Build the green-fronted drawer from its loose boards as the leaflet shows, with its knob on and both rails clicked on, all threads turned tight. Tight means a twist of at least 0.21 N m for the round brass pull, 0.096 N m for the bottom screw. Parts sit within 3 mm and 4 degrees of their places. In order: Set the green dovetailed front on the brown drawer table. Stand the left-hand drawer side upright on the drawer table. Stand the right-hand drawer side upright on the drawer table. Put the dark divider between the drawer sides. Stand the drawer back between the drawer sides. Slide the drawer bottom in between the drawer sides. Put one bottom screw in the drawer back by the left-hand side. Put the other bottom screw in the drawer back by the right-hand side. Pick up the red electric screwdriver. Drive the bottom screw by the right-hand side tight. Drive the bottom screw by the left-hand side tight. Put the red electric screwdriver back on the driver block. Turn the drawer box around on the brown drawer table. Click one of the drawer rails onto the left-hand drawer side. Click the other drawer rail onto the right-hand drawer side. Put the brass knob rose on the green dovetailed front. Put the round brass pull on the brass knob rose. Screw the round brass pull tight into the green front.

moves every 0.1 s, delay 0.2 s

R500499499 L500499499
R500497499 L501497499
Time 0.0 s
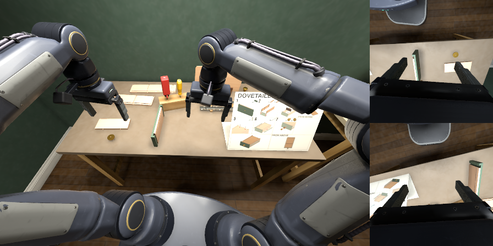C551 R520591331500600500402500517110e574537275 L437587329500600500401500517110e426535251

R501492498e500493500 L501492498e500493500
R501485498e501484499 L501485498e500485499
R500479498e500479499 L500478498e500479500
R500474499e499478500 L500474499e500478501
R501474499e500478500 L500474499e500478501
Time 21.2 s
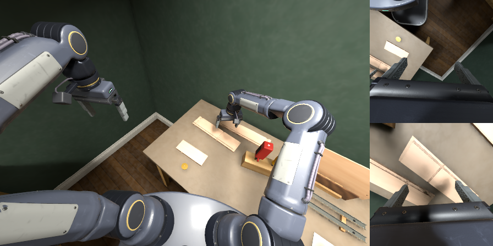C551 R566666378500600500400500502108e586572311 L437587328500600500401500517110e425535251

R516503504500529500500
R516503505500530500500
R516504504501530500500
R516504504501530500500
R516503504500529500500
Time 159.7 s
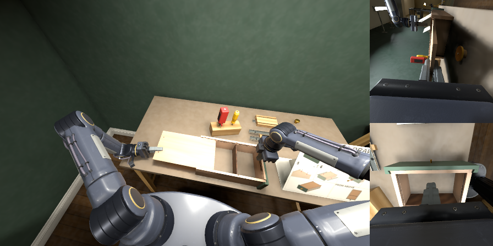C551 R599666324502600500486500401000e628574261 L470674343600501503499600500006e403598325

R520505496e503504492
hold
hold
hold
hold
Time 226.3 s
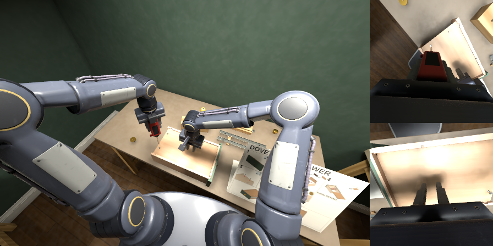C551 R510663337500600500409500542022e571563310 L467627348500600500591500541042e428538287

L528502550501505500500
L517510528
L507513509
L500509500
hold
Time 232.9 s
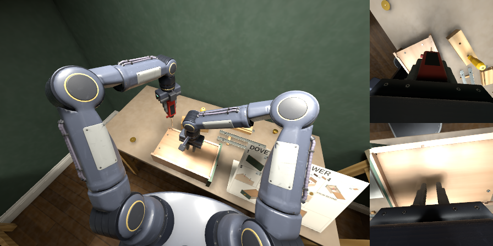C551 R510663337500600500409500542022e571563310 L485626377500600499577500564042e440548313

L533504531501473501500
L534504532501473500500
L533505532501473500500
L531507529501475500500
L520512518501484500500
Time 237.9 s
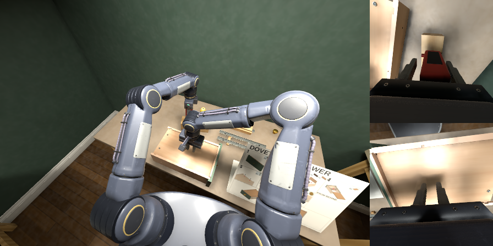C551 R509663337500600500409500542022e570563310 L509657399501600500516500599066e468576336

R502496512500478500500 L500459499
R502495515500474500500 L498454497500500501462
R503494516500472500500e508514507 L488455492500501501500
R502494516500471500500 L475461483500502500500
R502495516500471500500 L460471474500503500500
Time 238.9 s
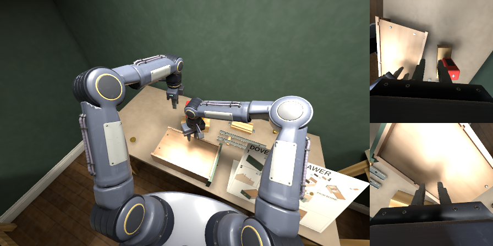C551 R512658352500600500410500457028e575571314 L488628382500600500522500597028e450552319

R503495516500472500500e500513507 L496509436500505500500
R503496516501472500500e499511506 L503512436499505500500
R502501516501472500500e498513507 L512516437499505500500
R502508514500476500500 L519520440499505500500
R501514508500485500500 L526524446499504500500
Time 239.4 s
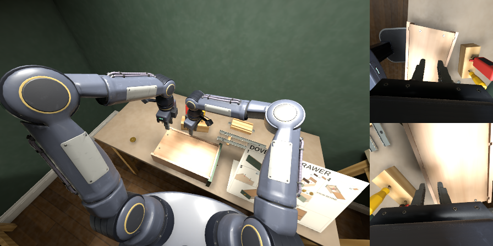C551 R513656361500600500444500417028e576578318 L483633349501600500531499595028e438539297

R501516502 L532527452500503500500
R500511499 L538530454500503500500
L539531458499503500500
L535532465499502500500
L530534470500502500500
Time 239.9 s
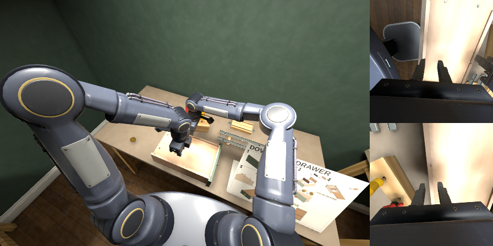C551 R513663364500600500460500408028e575583321 L501649321500600500538500592028e447538298

L518529483
L507523492e518510516
L500511499e505507510
L499503500e501502504
Le500500501
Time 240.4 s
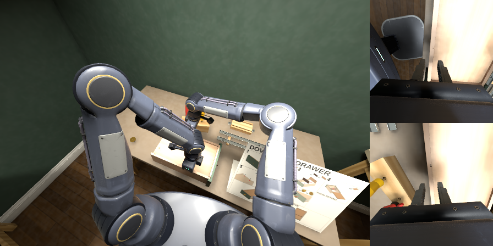C551 R513662364500600500460500408028e574583320 L509662313500600500540500592028e460542306

hold
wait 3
L500500500
hold
hold
hold
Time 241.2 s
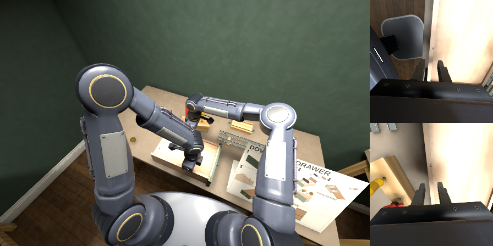C551 R513663364500600500460500408028e575583320 L509662313500600500540500592028e461542307

R501509499 L500509499
R501518499 L499518499
R501521500 L499521499
R500517500 L500517499
R500514499 L500514498
R501511499501501500472e501509503 L500511498500500500472
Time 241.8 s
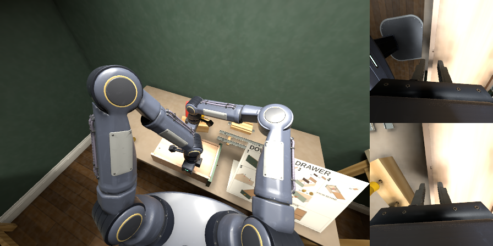C551 R513669365500600500460500408028e574587322 L509670313500600500540500592028e467546310

R500506499 L500507499
R499502499500500500500
hold
hold
hold
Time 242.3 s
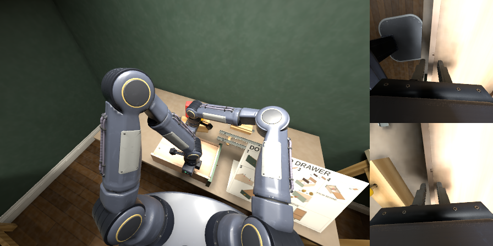C551 R513674365500600500459500409017e574589323 L509674313500600500540500592024e470547312

hold
hold
R496499502500502500500 L491499503500503500500
R491499505500505500500 L482499507500505500500
R485499509500508500500 L471499511500508500500
R482499510500510500500 L466499513500509500500
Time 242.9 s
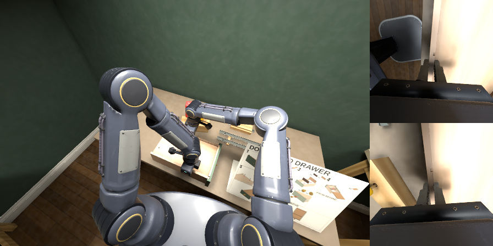C551 R512674365500600500458500409012e573589323 L506674314500600500542500591012e468547312

R481499511501510500500 L464500514500509500500
R482499511501510500500 L465500515501509500500
R482499511501510500500 L464500516501510500500
R482499510500510500500 L464500516500509501500
R481499510500510501500 L464500516500509501500
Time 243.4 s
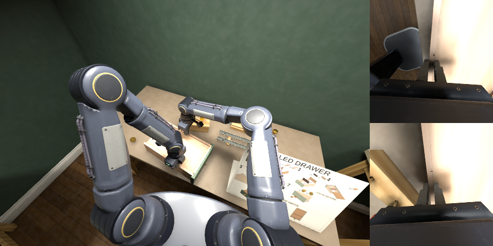C551 R503674371500600500443500418012e564592325 L489674322501600500557500582012e453547313

R481499510501510501500 L464500517501509501500
R481499510501510500500 L465500517501509501500
R481499510501510500500e477512501 L465500518501509501500
R481499509501510500500 L465500518501510501500
R482499508501511501500 L465500519501510500500
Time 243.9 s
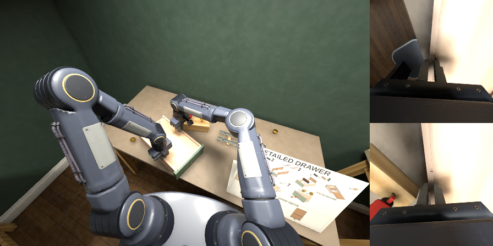C551 R493674378501600500428500431012e549597327 L469674332501600499572500569012e434548310

R485499507501513501500 L466500519501512500500
R489499504501514501500 L469500519501513501500
R495499501501515500500 L474500519501514501500
R499499499500515500500 L478500518501515501500
R501499497500516500500 L481500518501516501500
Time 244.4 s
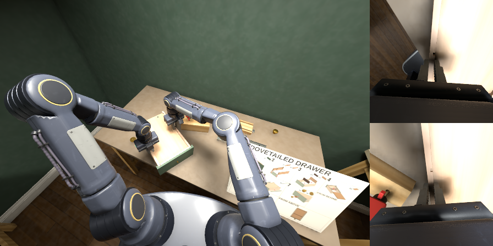C551 R486674381500600500415500447012e541600326 L453674341501600499585500553012e424550307

R502499495500516500500 L483500517501516500500
R502499494500516500500 L484500518501516500500
R501499494500516500500 L485499518501516500500
R500499494500515500500 L486499519501516500500
R499499494500515500500 L487499519501516500500
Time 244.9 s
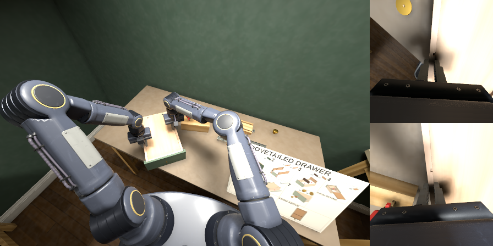C551 R486674379500600500404500473012e541598326 L443674350501600499596500528012e417554307

R499499494500515500500e501500500 L488499519501516500500
R498499493500515500500 L488499519501516500500
R497499493500515500500 L489499521501515500500
R496499493500515500500 L489499520501515500500
R495499493500515501500 L490499521501515500500
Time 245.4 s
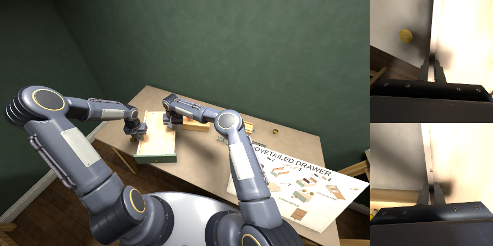C551 R485674376500600501400500502012e542596326 L436674360500600499600500499012e412560309

R495499494500515500500 L492500520501515500500
R496499495500513500500 L494500517501513500500e486520506
R496499496500509501500 L496500512501509500500e479524502
R498499497500505501500 L497499507501505500500e485518500
Le494508500
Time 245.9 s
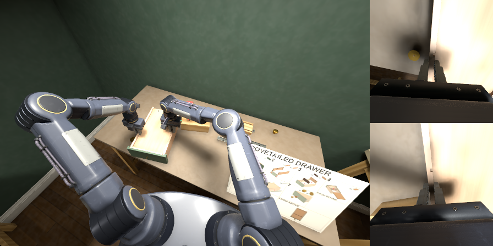C551 R482674374500600501403500526012e540594325 L431674371500600499597500474012e407567313

R501499499500501500500
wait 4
L502499499
R502499499
L502499498
hold
hold
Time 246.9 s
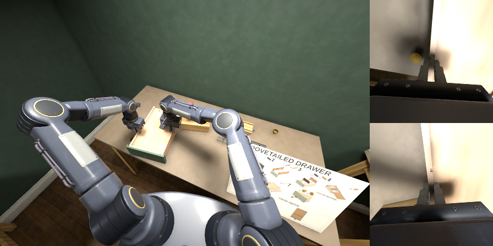C551 R482674374500600500404500529012e540594325 L430674372500600499596500471012e404571313

hold
R501499499500500500514 L502499499500500500514
hold
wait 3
R501499498
R501494498 L500494498
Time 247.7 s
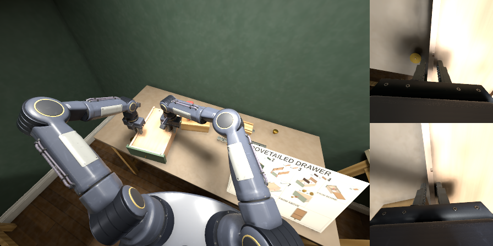C551 R482674374500600500404500529026e540594325 L431674372500600499596500471026e404571313

R501485498 L500485498e498496494
R500474498 L500475499e495495490
R500467498 L500467499e494494488
R501466499 L500466499e494494488
R501471499 L501471499e495496491
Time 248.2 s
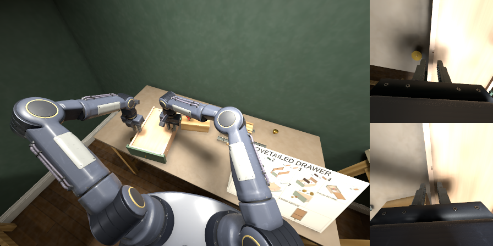C551 R482666374500600501404500529026e541591324 L430666372500600500596500471026e403569310

R501481499 L501481499e496499495
R501492499 L501492499
hold
hold
hold
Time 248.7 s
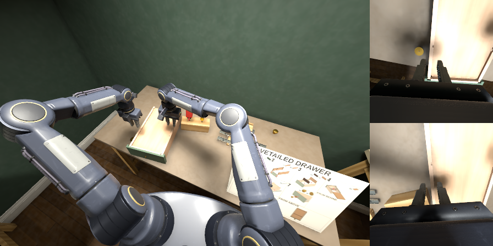C551 R482656374500600500404500529026e541586322 L430656372500600499596500471026e401567306

R501506499 L501506498
R500515499 L501514498
R501523499 L501522499
R501526499500500500500e499517505 L500525499
R501525499 L500525498501499500500
R500521499 L500520498
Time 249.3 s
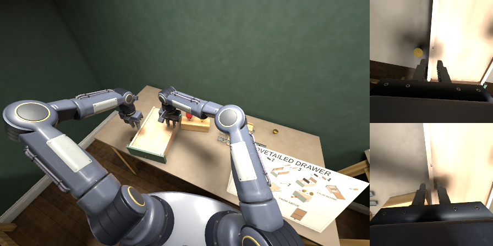C551 R482662374500600500404500529026e541588323 L431662372500600499596500471026e400570308

R501517499 L501516498
R501514499500500500474 L501513499500500500474
R501507499 L501507499
hold
L501499499
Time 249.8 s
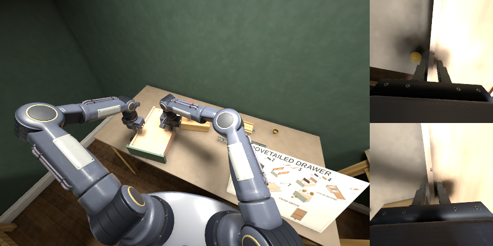C551 R482673374500600500404500529026e540594325 L431673372500600500596500472026e400575311

hold
hold
hold
hold
R499499503500498500500 L500499499500498500500
R498499506500496500500 L499499499500496500500
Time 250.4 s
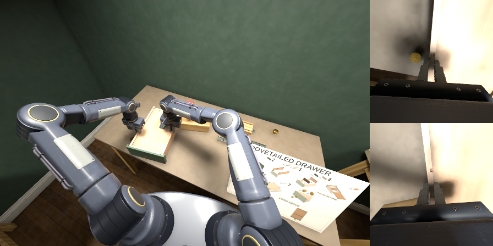C551 R482673374500600500404500529012e540594325 L430673372500600500596500472012e400575311

R497499508500495500500 L498499499500495500500
R497499507500495500500 L497499498500495500500
R497499508500495500500 L497499498500495500500
R497499507501496501500 L498499498500495500500
hold
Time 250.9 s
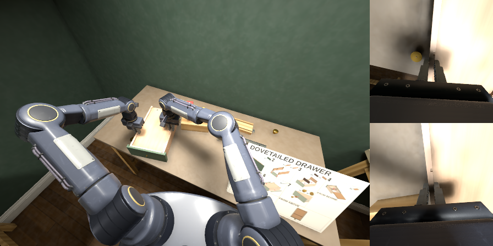C551 R481673377501600500402501521012e537597325 L429673372500600500598500479012e399575311

R500499501
R500499500501500500500
hold
hold
R501499499500500500514 L501499499500500500514
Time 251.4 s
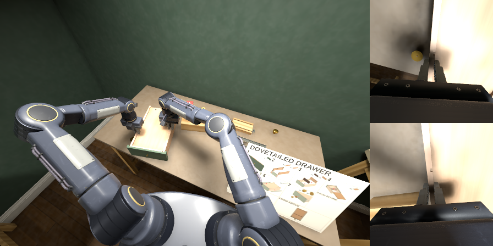C551 R480673379500600500402500518012e534599324 L429673372500600500598500482012e399575311

hold
hold
hold
hold
hold
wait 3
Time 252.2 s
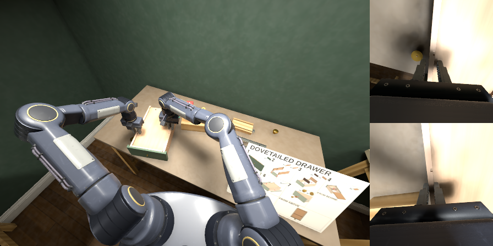C551 R480673379500600500402500518012e534599324 L429674372500600500598500482026e399575311

hold
R501498499 L500497499
R501490499 L500489499
R501480498 L501480499
R500470498 L501470498
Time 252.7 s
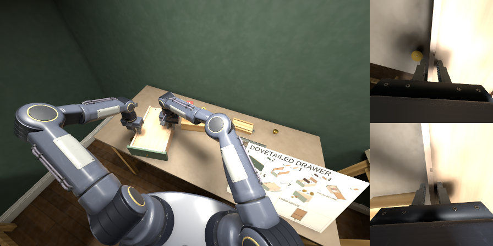C551 R480673379500600500402500518026e534599324 L429673372500600500598500482026e399575310

R500465498 L501465498
R501468498 L501468499
R502476499 L501476499
R501486500 L501486499
hold
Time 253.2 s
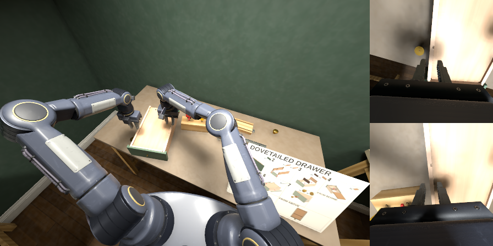C551 R480659379500600500402500518026e534592323 L429659372500600500598500482026e401567306

hold
hold
R501499498
hold
R509497498501504500487
R523494498500510500500e525492503
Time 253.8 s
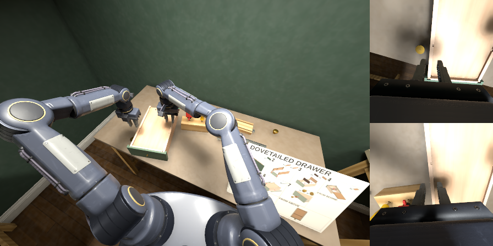C551 R480656379500600500402500518026e533591322 L429656372500600500598500482026e402566305

R539490498500518500500e539486503 L501499499e497504501
R551489498500524500500
R558490498500527500500
R562492498500528500500
R560496497500528501500
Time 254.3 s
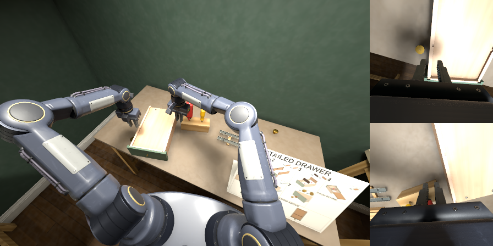C551 R497652379500600500411500546013e548584323 L429656372500600500598500482026e401566305

R561500497500529500500e544489490
R560503497499528500500
R560504498499528500500
R560505497500528500500
R559507497500527500500e531496486
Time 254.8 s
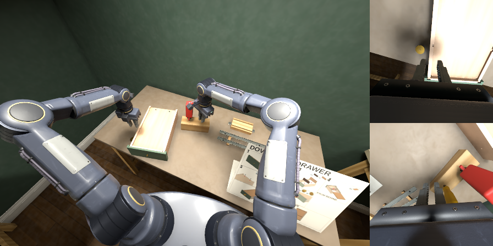C551 R529652378500600500446500584013e573576317 L429656372500600500598500482026e401567305

R561510498500528500500e530500487
R561513498500528500500e528502488
R558516497500527500500e524504490
R555519497500526500500e521507493
R555524498500526500500e520511495
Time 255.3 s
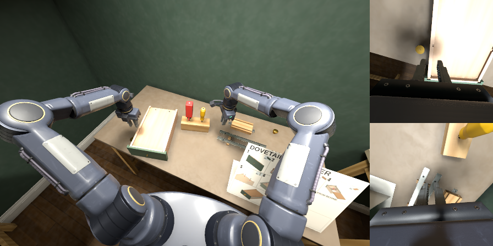C551 R561658377500600500495500600013e589573310 L428656372500600500598500482026e400566305

R553528498500525500500e518515497
R545532498500521500500e515518500
R531534499500514499500e509520504
R517532499500508499500e506520505
R506525499e502516505
